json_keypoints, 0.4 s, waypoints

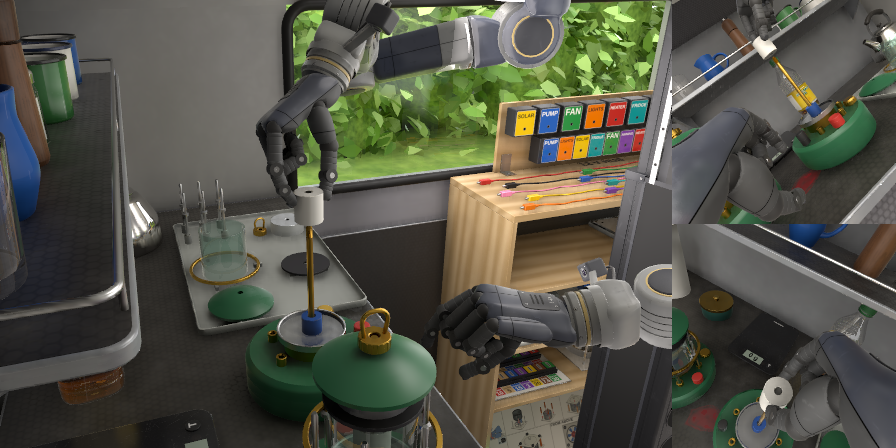R 571 -51 265, 1 35 -94, 100 -3 0, 16, tips 15 25 124, 16 66 125, 7 45 63, -10 43 56, -22 42 51. L 459 88 88, 52 -37 -77, -63 44 -64, 29, tips 15 -16 124, 15 -77 125, 6 -44 74, -10 -40 66, -21 -39 59. Base. Camera 858 524 503, -45 -80 -40, -87 50 0
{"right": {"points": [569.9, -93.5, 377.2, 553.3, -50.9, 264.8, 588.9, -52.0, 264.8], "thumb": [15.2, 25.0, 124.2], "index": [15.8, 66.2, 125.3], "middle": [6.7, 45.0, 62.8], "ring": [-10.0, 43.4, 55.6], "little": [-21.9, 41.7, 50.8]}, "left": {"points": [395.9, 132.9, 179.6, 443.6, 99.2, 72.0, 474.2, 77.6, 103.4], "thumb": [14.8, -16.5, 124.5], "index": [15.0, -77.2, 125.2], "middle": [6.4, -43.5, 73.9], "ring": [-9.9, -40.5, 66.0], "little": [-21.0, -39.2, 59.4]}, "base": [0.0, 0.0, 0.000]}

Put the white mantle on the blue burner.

{"right": {"points": [567.9, -95.0, 312.2, 560.2, -52.7, 199.7, 580.5, -53.3, 199.9], "thumb": [16.2, 38.9, 121.1], "index": [17.2, 52.9, 121.6], "middle": [6.7, 44.6, 63.1], "ring": [-10.2, 43.7, 55.5], "little": [-21.3, 41.2, 51.2]}, "left": {"points": [395.9, 132.8, 179.6, 443.6, 99.1, 72.0, 474.2, 77.5, 103.4], "thumb": [14.6, -16.7, 124.4], "index": [15.0, -77.3, 125.2], "middle": [6.3, -43.5, 73.7], "ring": [-10.0, -40.4, 65.8], "little": [-20.6, -39.3, 59.5]}, "base": [0.1, 0.0, 0.000]}
